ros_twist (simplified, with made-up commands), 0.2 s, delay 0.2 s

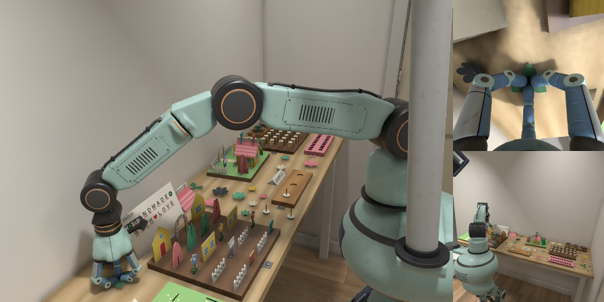R 536 375 3, 1 0 -100, -72 69 -1, 8, tips 0 -11 134, 11 7 134, -11 6 134. Base. Camera -28 827 616, 44 -81 -39, -89 -46 -5

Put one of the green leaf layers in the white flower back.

twist: {linear: {x: -0.001, y: 0.000, z: 0.057}, angular: {x: 0.00, y: 0.00, z: -0.09}}
gripper: {position: 0.000}
thumb: {thumb_x: 0.000, thumb_y: 0.000, thumb_z: 0.000}
index: {index_x: 0.000, index_y: 0.000, index_z: 0.000}
middle: {middle_x: 0.000, middle_y: 0.000, middle_z: 0.000}
cmd_vel: {linear: {x: 0.000, y: 0.000}, angular: {z: 0.00}}
